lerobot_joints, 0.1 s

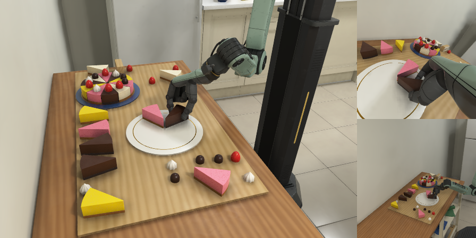R joints -47 7 113 -42 -105 92, 503 246 50, 28 19 -94, 56 -83 0, 20, tips 20 29 149, 20 82 150, 8 53 80, -13 50 72. Torso joints 666. Base. Camera 753 1066 579, -25 -80 -55, -96 29 1
{"j1.pos": -47.0, "j2.pos": 7.0, "j3.pos": 113.1, "j4.pos": -42.2, "j5.pos": -105.1, "j6.pos": 92.2, "grip.pos": 17, "thumb_x.pos": 19.7, "thumb_y.pos": 29.0, "thumb_z.pos": 148.7, "index_x.pos": 19.9, "index_y.pos": 82.3, "index_z.pos": 149.7, "middle_x.pos": 8.4, "middle_y.pos": 53.3, "middle_z.pos": 79.8, "ring_x.pos": -13.4, "ring_y.pos": 49.8, "ring_z.pos": 71.5, "t1.pos": 665.5, "forward.pos": 0.0, "left.pos": 0.0, "turn_left.pos": 0.0}

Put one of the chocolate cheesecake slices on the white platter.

{"j1.pos": -46.9, "j2.pos": 6.8, "j3.pos": 112.8, "j4.pos": -42.0, "j5.pos": -104.6, "j6.pos": 92.6, "grip.pos": 4, "thumb_x.pos": 20.0, "thumb_y.pos": 32.6, "thumb_z.pos": 147.8, "index_x.pos": 20.4, "index_y.pos": 78.3, "index_z.pos": 148.9, "middle_x.pos": 8.4, "middle_y.pos": 52.9, "middle_z.pos": 80.3, "ring_x.pos": -13.3, "ring_y.pos": 49.6, "ring_z.pos": 72.2, "t1.pos": 665.5, "forward.pos": 0.0, "left.pos": 0.0, "turn_left.pos": 0.0}
